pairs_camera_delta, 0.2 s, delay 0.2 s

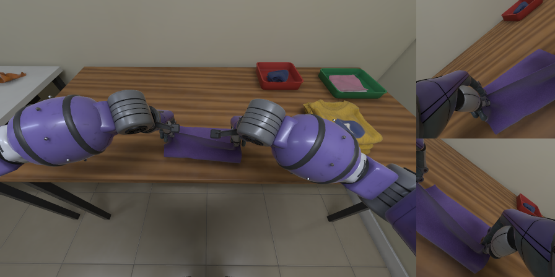R 85 17 512, 0 64 76, 4 -76 64, 0, tips 10 48 123, 22 48 125, 2 54 127, -13 47 122. L -126 -2 527, -1 65 76, -9 76 -64, 0, tips 21 -61 120, 21 -71 125, 5 -37 120, -12 -51 121. Base. Head 0 52. Camera 506, 0 -62 -78

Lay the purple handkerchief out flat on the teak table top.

R: position x=+3 y=-21 z=+27 rotation rx=-8.7 ry=+0.0 rz=+0.6 thumb thumb_x=+11 thumb_y=+39 thumb_z=-26 index index_x=-5 index_y=-26 index_z=-15 middle middle_x=+3 middle_y=-18 middle_z=-10 ring ring_x=+0 ring_y=+0 ring_z=+0 | L: position x=+3 y=-25 z=+30 rotation rx=-8.6 ry=+0.3 rz=+1.1 thumb thumb_x=+0 thumb_y=-29 thumb_z=-21 index index_x=-1 index_y=+26 index_z=-9 middle middle_x=+0 middle_y=+2 middle_z=-1 ring ring_x=+0 ring_y=+1 ring_z=-1 | base forward=+0 left=+0 turn_left=+0.0 | head pan=-0.1 tilt=+0.0
